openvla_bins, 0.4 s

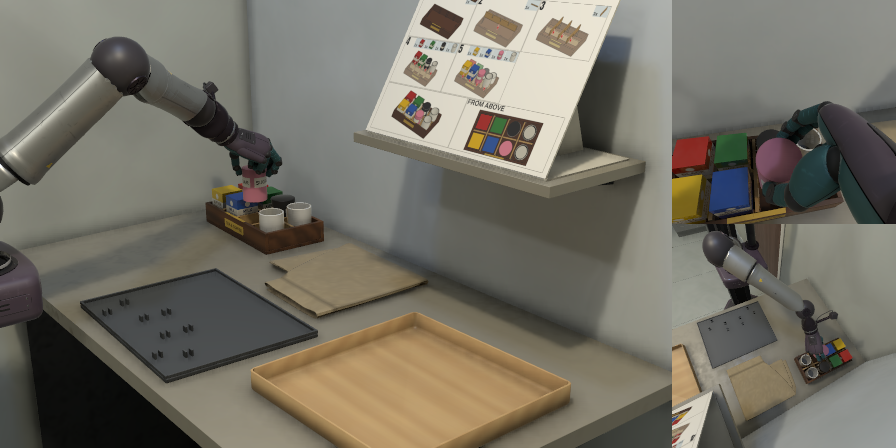R -181 -121 2133, -4 64 76, 99 -5 10, 49, tips 15 14 124, 23 77 126, 7 78 125, -10 43 56, -22 42 51. Base. Camera 717, -2 -95 -32

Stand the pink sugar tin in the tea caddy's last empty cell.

129 151 135 128 128 128 91 128 128 128 128 128 128 128 128 128 128 128 128 128 128 128 128 128 128
